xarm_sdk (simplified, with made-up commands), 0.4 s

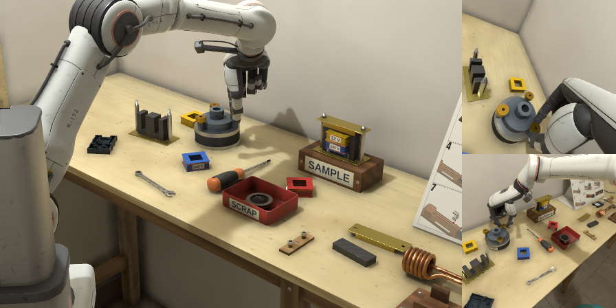R 644 -422 86, 1 1 -100, 100 -1 1, 8, tips 21 45 176, 23 86 178, 9 62 98, -14 57 87, -30 56 79. Base. Camera -1066 -262 799, 90 -8 -43, -8 -100 1
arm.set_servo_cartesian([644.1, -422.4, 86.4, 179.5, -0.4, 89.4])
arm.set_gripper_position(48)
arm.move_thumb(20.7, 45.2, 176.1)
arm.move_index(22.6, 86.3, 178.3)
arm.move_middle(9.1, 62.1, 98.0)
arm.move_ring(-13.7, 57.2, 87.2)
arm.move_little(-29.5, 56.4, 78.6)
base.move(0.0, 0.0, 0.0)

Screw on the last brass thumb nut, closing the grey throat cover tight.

arm.set_servo_cartesian([643.9, -421.8, 86.9, 179.5, -0.4, 64.0])
arm.set_gripper_position(0)
arm.move_thumb(22.3, 56.5, 173.0)
arm.move_index(24.3, 73.3, 174.5)
arm.move_middle(9.2, 62.1, 92.2)
arm.move_ring(-14.1, 58.6, 81.5)
arm.move_little(-29.8, 57.9, 74.2)
base.move(0.0, -0.1, 0.0)
